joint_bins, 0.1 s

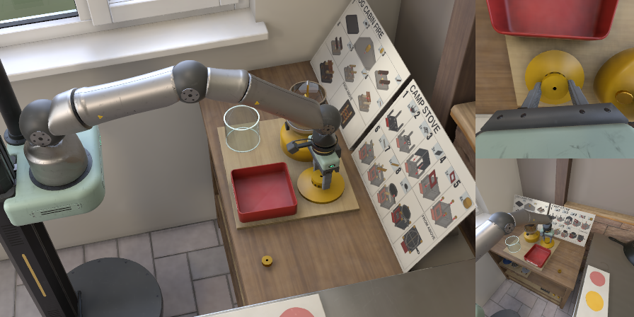R joints 9 69 1 53 -1 58 -14, 727 -104 849, 0 0 -100, -10 100 0, 53. Torso joints 580. Base. Camera 329 -1199 2209, 10 66 -74, 98 -20 -5

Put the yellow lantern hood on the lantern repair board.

128 128 128 128 128 128 128 167 128 128 128 128
